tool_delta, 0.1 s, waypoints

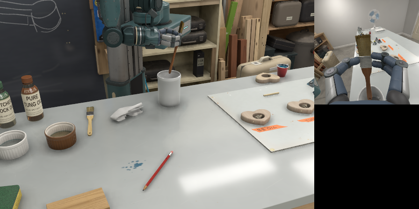R 72 293 1045, 98 8 20, 19 13 -97, 22, tips 0 -20 109, 10 15 110, -10 16 108. Camera 548, -1 47 88, 100 2 0

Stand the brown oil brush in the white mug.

R462504504500503496485t500503499i500497499m500499499
